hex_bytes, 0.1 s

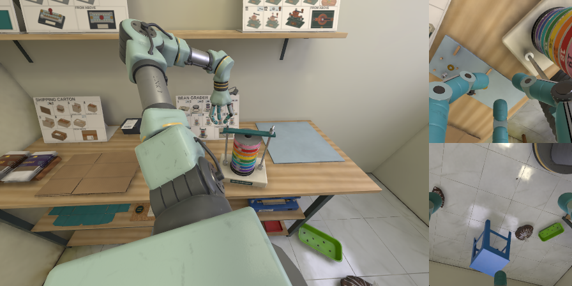R 394 326 -508, 1 100 0, 15 0 99, 140, tips 0 -79 146, 67 39 146, -68 39 147. L 27 368 595, 0 100 0, 93 0 -38, 32, tips 0 24 147, 21 -12 147, -20 -12 147. Base. Head 74 41. Camera 647, 0 66 76, 100 0 0

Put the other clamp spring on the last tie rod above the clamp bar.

80080080080080080004980080080080080080080080080080173A8AF7F77F8845C67800800800800800800800800800800800800800800
